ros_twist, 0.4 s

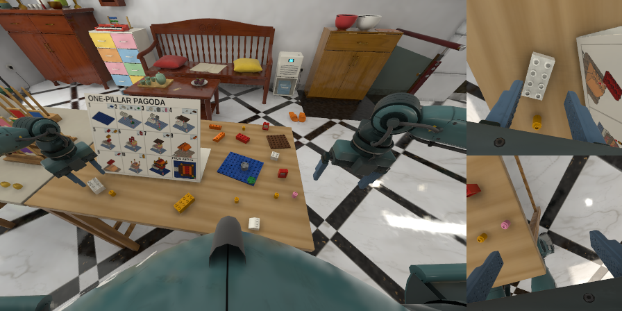R 358 -307 145, 0 0 -100, -26 -97 0, 110. L 451 492 57, 1 0 -100, 82 -58 1, 54. Base. Head -1 46. Camera 110 -2 507, 69 -2 -72, -3 -100 0

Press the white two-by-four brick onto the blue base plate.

right_twist: {linear: {x: 0.000, y: 0.000, z: 0.000}, angular: {x: 0.00, y: 0.00, z: 0.00}}
right_gripper: {position: 0.110}
left_twist: {linear: {x: -0.009, y: 0.016, z: -0.023}, angular: {x: 0.02, y: 0.00, z: -0.07}}
left_gripper: {position: 0.054}
cmd_vel: {linear: {x: 0.000, y: 0.000}, angular: {z: 0.000}}
head: {pan: 0.00, tilt: 0.00}
